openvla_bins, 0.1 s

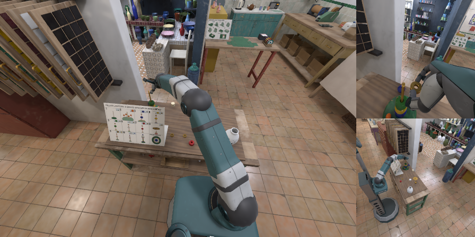R -192 -208 880, -49 49 72, 13 -77 62, 14, tips 17 26 107, 17 66 108, 6 45 63. Base. Head 7 52. Camera 846, 0 -62 -79

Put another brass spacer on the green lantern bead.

127 128 128 128 128 128 0 128 128 128 128 128 128 128 128 128 128 128 128 128 128
